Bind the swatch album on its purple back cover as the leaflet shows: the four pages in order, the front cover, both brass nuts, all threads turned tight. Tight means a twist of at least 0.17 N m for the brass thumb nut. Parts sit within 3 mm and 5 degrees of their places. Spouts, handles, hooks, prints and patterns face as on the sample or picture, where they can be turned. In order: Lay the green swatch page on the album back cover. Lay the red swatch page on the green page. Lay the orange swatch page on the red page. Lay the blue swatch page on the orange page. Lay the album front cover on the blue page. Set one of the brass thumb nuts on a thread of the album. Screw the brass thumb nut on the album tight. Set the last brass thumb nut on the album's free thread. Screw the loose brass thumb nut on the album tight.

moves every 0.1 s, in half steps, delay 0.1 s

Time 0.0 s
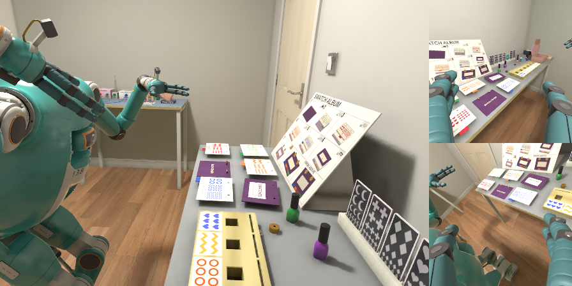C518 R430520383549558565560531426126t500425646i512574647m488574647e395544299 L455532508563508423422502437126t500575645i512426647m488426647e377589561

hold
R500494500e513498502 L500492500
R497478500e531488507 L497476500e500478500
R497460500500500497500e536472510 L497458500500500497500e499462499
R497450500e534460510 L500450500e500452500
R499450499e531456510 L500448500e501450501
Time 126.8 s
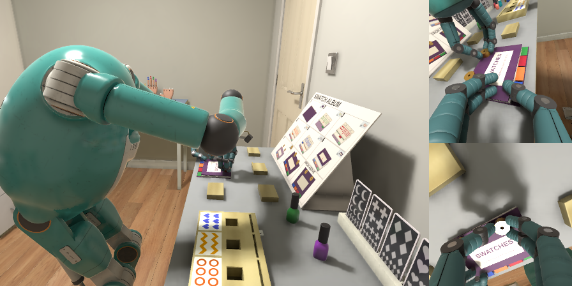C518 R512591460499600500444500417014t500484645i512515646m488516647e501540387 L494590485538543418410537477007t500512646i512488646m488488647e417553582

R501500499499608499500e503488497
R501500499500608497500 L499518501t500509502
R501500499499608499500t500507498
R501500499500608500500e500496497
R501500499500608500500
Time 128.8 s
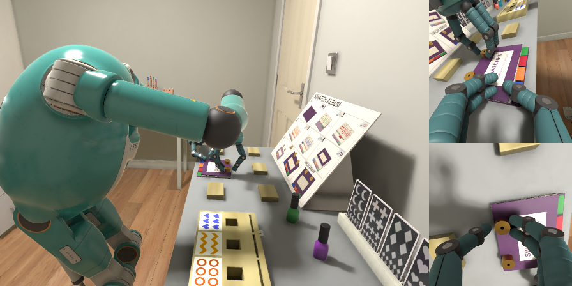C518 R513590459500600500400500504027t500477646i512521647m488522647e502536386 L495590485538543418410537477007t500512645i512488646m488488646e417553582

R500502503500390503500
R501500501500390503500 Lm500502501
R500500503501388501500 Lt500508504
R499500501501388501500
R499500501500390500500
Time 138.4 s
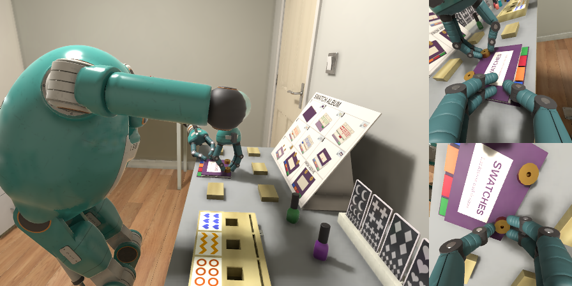C518 R511591459500600500595500531016t500484645i512517647m488516646e504525385 L494590485538543418410537478007t500512645i512488646m488487646e417553582

R500500503499610499500
R500500503499610499500
R500500503499610499500t500507498m500493498 Lt500509503m500502500
R501500501500612497500t500505498i500492497m500495498
R501500501500612497500t500506498m500494498
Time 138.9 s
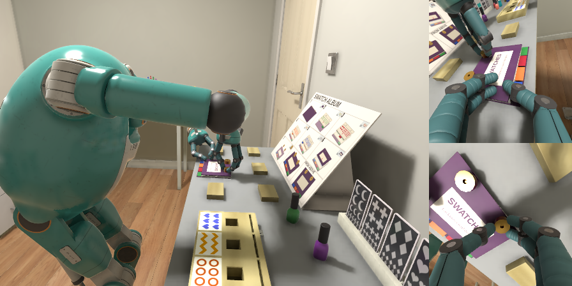C518 R511591459499600499575500433015t500484644i512517647m488515646e504528386 L494590485538543418410537478007t500512645i512488646m488487646e417553582

R503500500499612499500t500508497i500491497m500493498 Lm500502500
R503500500499610499500
R503500500500612497500t500509497
R504500499500612497500
R504500499499612499500
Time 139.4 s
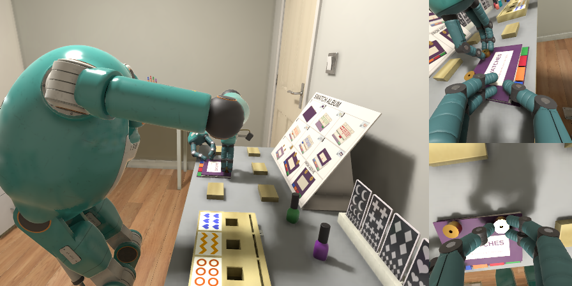C518 R512591460500600500480500402015t500483645i512516646m488514646e503530386 L494590485538543418410537477007t500512645i512488646m488488647e417553582

R503500497499610499500
R503500497499610499500 Lt500509502m500502499
R503500494499610499500
R503500494499610499500
R500500494499612499500 Lm500502500
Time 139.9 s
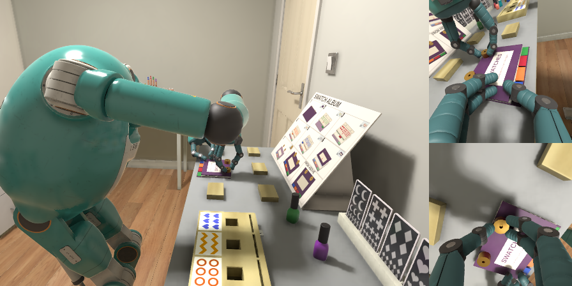C518 R512591460500600500405500468015t500483645i512516646m488514646e503534386 L495590485538543418410537477007t500513645i512488646m488488646e417553582

R500500494499612499500
R499500493499610499500
R499502493499610499500
R497502494499612499500t500506498i500495499m500496499 Lt500508503
R496500496500612500500t500501500i500499500m500499500
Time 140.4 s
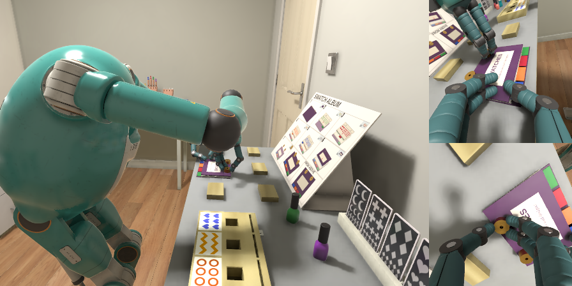C518 R512591459500600500425500566015t500483645i512516647m488515647e502538386 L495590485538543418410537477008t500513645i512488646m488488646e417553582

R496502496500592500500t500498500i500501500m500501500
R497502497499550501500t500497500i500502500m500502500
R499502499499500501500t500496500i500503499m500502499
R501502499499442501500i500504499m500502499
R503500500501404501500i500503500 Lt500508503m500501500
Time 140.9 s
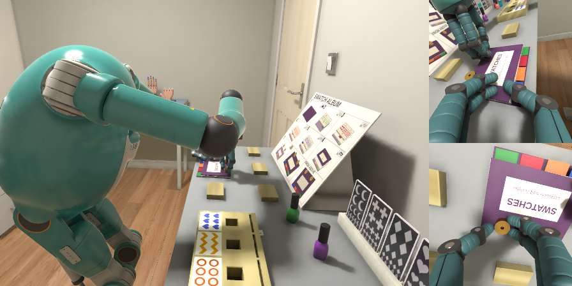C518 R512591458500600500476500597022t500480645i512519647m488519647e501541386 L495590485538543418410537477007t500513645i512488646m488488646e417553582

R504500502501392501500
R503500503501388501500m500502500
R503500503500388503500
R503500503499390501500 Lt500508503
R501502504501390501500t500499500
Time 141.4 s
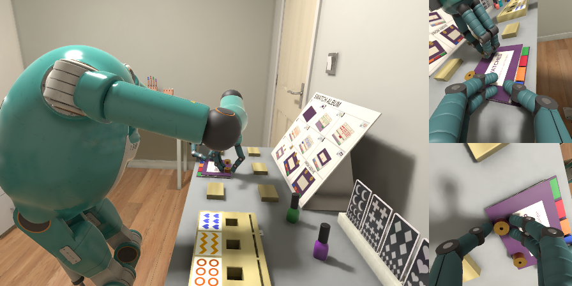C518 R512591459499600500406500534026t500478645i512521647m488521646e502536385 L495590485538543418410537477007t500513645i512488646m488488647e417553582

R500502503501388501500
R501500501501388501500
R501500501500388503500
R500500503500390503500
R500500503501388501500
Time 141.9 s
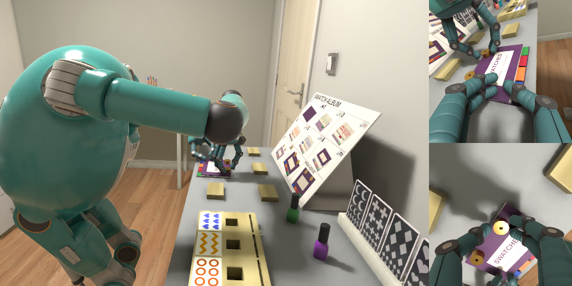C518 R512591459499600500423499436027t500477645i512522647m488522646e503532386 L495590485538543418410537477007t500513645i512488646m488488647e417553582

R499502501501388501500 Lt500508503
R499500501501388501500
R499500501501390501500
R499500499500388503500
R499502499500390503500
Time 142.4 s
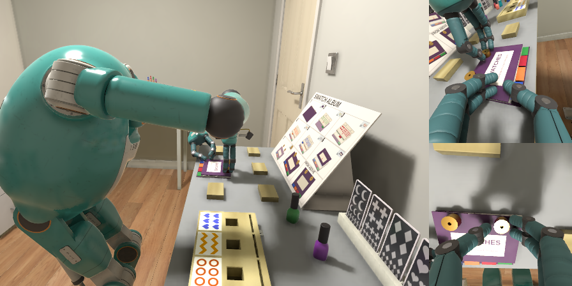C518 R511591460500600500518500402027t500477645i512522647m488522646e503529386 L495590485538543418410537477007t500512645i512488646m488488647e417553582

R501502499501390501500
R501500499501388501500
R501500499501390501500
R499500499501390501500
R500500497499390501500
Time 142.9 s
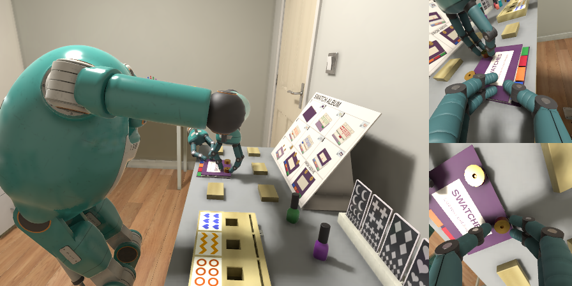C518 R511591459500600500590501457027t500477645i512522647m488522646e504527385 L495590485538543418410537477007t500512645i512488646m488488647e417553582

R501502499499388501500
R501502499500390503500
R503500497501390501500
R504500499501388501500t500505500i500495500m500495500
R503500500500388503500
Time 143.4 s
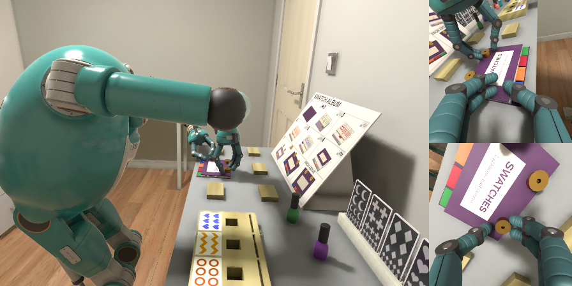C518 R511591458500600500577500564027t500477645i512522647m488522646e504525385 L495590485538543418410537477007t500512645i512488646m488488647e417553582

R503500500500408503500t500505500i500495500m500495500
R503502500500450500500t500501500i500499500m500499500
R501502499500484500500t500503499i500497499m500498499
Rt500506497i500494497m500495498
Rt500507497i500493497m500494498
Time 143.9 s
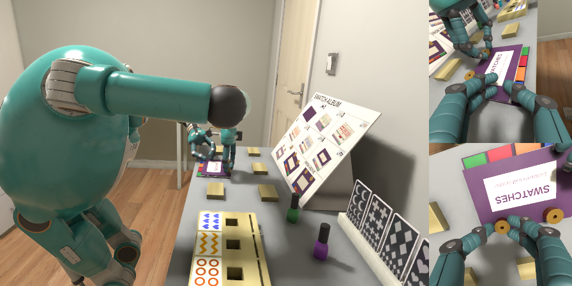C518 R512590458500600500522500597018t500482645i512518647m488517647e504524385 L495590485538543418410537477007t500512645i512488646m488488647e417553582

R500502500500518500500t500509496i500491496m500492497
R499500501500562500500t500511495i500489496m500490496e500496500
R499500501499596499500t500512495i500488496m500489496
R497500503499608499500t500513495i500488496m500488496
R497500503500612497500i500488496
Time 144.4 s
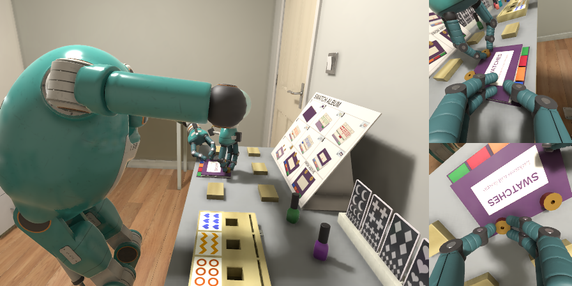C518 R511591459500600500559500581014t500485644i512516646m488516646e504524385 L495590485538543418410537478007t500513645i512488646m488488647e417553582

R497500503501612499500
R499500501500610500500
R499500501499610499500 Lt500507503
R499500501499612499500
R500500500499612499500
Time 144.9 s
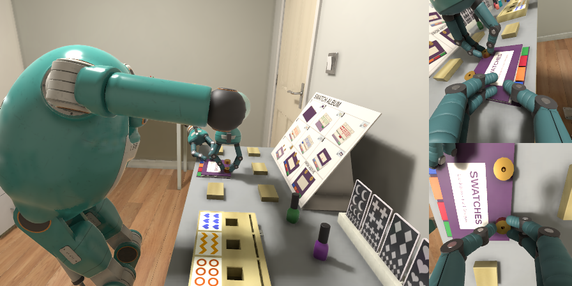C518 R511591459499600500600501500014t500486644i512517646m488516646e504526386 L495590485538543418410537477007t500513645i512488646m488488647e417553582

R500500500499612499500
R500500500499612499500
R500500500499612499500
R500500500499612499500 Lt500508502
R500500500500600497500
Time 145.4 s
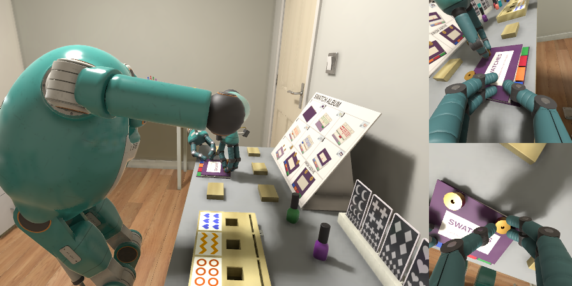C518 R511591460500600500551500414014t500485644i512517646m488516646e504528386 L494590485538543418410537478007t500512645i512488646m488488647e417553582

R500502500499572499500
R499502499500548500500 Lm500501499
R499502499500540500500
R501500501500488500500
R501502501 Lt500508503
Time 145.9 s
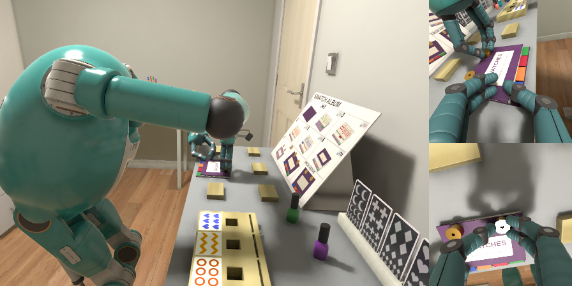C518 R512590460500600500478500402014t500485644i512516646m488516646e503530386 L494590485538543418410537478007t500512645i512488646m488487646e417553582

hold
hold
Lm500502500
R503502500499506501500 Lt500509503
R503502500500520500500 Lm500503500
R503502500499532499500
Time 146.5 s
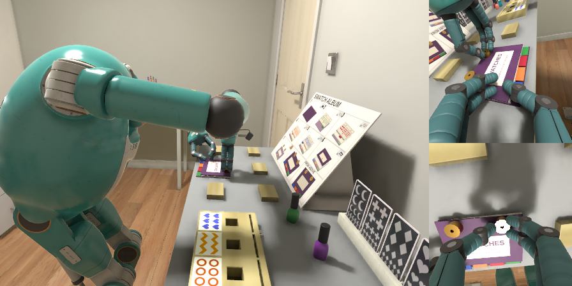C518 R512590460500600500489500401014t500485644i512516646m488516646e503530386 L494590485538543418410537478007t500512645i512488646m488487646e417553582

R503502500499536499500
R501502501500536500500
R501502501500536500500
R500502500500532500500m500487495
R499502501500518500500 Lt500508504
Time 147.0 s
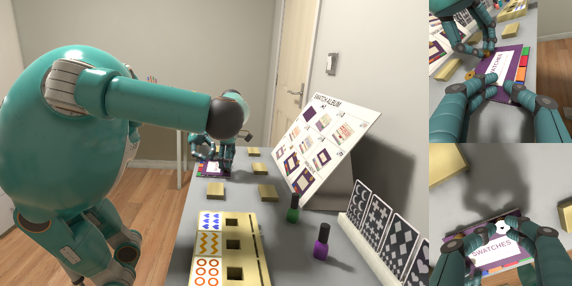C518 R512590460500600500458500409012t500486644i512514646m488516646e503530386 L495590485538543418410537478007t500513645i512488646m488488647e417553582

Ri500492497
hold
hold
R501500501 Lt500509503
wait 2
R500502500t500509496i500494498m500488495
Rt500505498i500497499m500492497 Lm500503499
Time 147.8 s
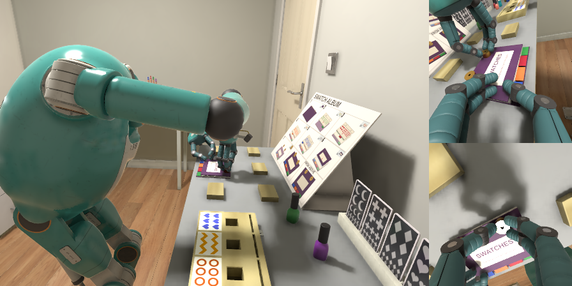C518 R512590459500600500452500412012t500486644i512513646m488516646e503531386 L494590485538543418410537478007t500512646i512488646m488488647e417553582

Rt500502499i500499499m500498499 Lt500510502
Rt500499500i500501500m500501500
Rt500498500i500502500m500502500
Rt500497500i500503500m500503500
Rt500496500i500504500m500504500 Lm500502499
Ri500504500m500504500
Ri500503500m500502500
Rt500498500i500503500
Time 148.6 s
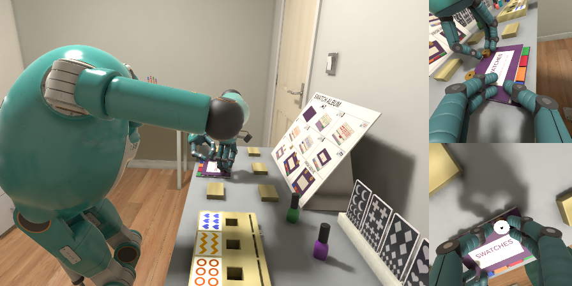C518 R512590459500600500451500413023t500480644i512519646m488521646e503531386 L495590485538543418410537478007t500513645i512488646m488488646e417553582

Rt500498501i500503501 Lt500508503
Rt500498501m500501500
Rt500498501i500502501
hold
R501500501t500495500i500505500m500504500
R501494501 L501512504
R499488501 L503506506
R499474501 L505500506t500508503
R500462497 L505494506m500500501
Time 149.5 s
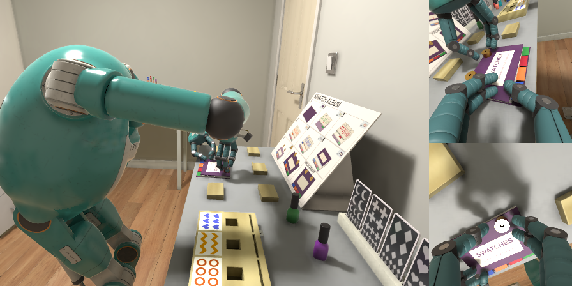C518 R512589460500600500451500413035t500473645i512526647m488525646e503530386 L495590485538543418410537478008t500514646i512488646m488489646e417553582

R501452486 L504482504t500505502m500499501
R500448473 L501468504t500501501m500498501
R497448462 L501452516t500495499m500499500
R498458453 L499446534t500494498
R499466457 L498450554t500495498
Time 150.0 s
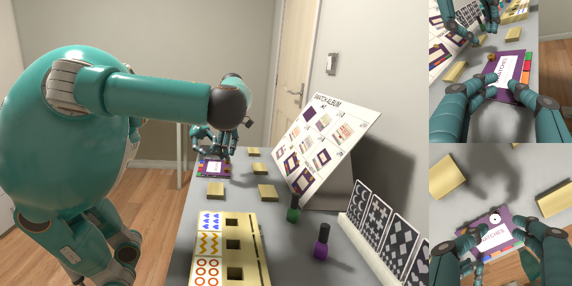C518 R512577456500600500451500413036t500473645i512526647m488526646e504523381 L496584487538544419410536478014t500520648i512488646m488489647e418547584

R499474466 L499458564e456488508
R498482477 L498472554t500498499e458516498
R499490487 L497484535e470522495
R500496494 L499492517
hold
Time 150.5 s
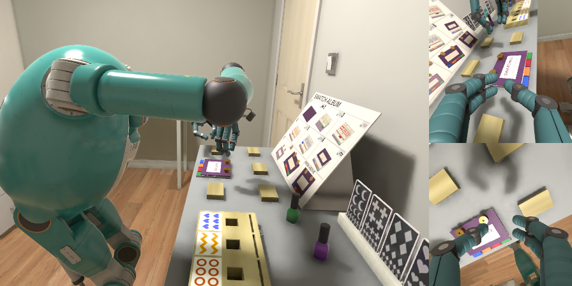C518 R511569446500600500451500413036t500473645i512526647m488526646e502519373 L495573501538544419409536478008t500513646i512488646m488488647e408545586

hold
hold
hold
hold
hold
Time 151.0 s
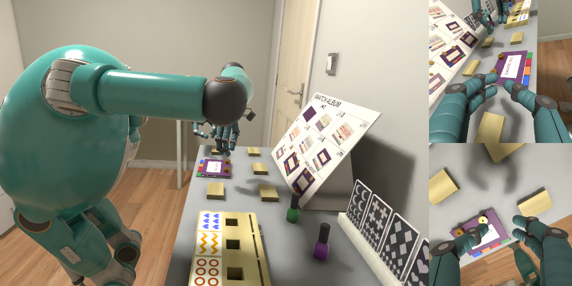C518 R511569446500600500451500413036t500473645i512526647m488526646e502519373 L495572501538544419410536478008t500513645i512488646m488488647e408545586

hold
hold
hold
